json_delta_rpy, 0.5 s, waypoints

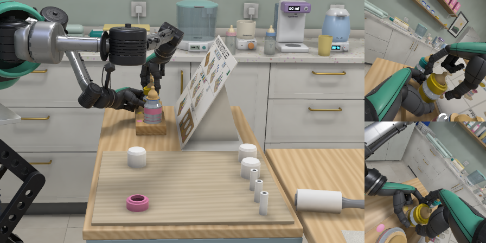R 519 -118 116, 1 0 -100, 15 99 0, 57, tips 15 11 124, 24 83 126, 6 83 126, -10 40 66, -21 39 59. L 515 -113 65, 80 -48 -36, -52 -86 -1, 49, tips 14 -12 124, 24 -77 125, 6 -77 125, -10 -43 56, -22 -41 51. Base. Camera -542 -1703 642, 57 76 -32, 80 -59 2

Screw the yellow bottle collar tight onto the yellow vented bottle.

{"right": {"position": {"x": 0.3, "y": -0.1, "z": -1.4}, "rotation": {"roll": 0.0, "pitch": 0.0, "yaw": -0.1}, "grip": 0.32, "thumb": {"thumb_x": 1.1, "thumb_y": 21.0, "thumb_z": -2.9}, "index": {"index_x": -0.9, "index_y": -11.0, "index_z": -0.9}, "middle": {"middle_x": 0.0, "middle_y": -11.4, "middle_z": -1.7}, "ring": {"ring_x": 0.0, "ring_y": 0.0, "ring_z": -3.0}, "little": {"little_x": 1.0, "little_y": 0.0, "little_z": -3.0}}, "left": {"position": {"x": -0.6, "y": -0.6, "z": -0.2}, "rotation": {"roll": -0.5, "pitch": 0.3, "yaw": 0.1}, "grip": 0.36, "thumb": {"thumb_x": 2.3, "thumb_y": -28.0, "thumb_z": -5.0}, "index": {"index_x": -1.7, "index_y": 13.4, "index_z": -1.8}, "middle": {"middle_x": -0.4, "middle_y": 12.8, "middle_z": -3.4}, "ring": {"ring_x": -0.3, "ring_y": 0.6, "ring_z": 0.1}, "little": {"little_x": 0.7, "little_y": 0.8, "little_z": 0.8}}, "base": {"forward": -0.1, "left": 0.1, "turn_left": 0.0}}
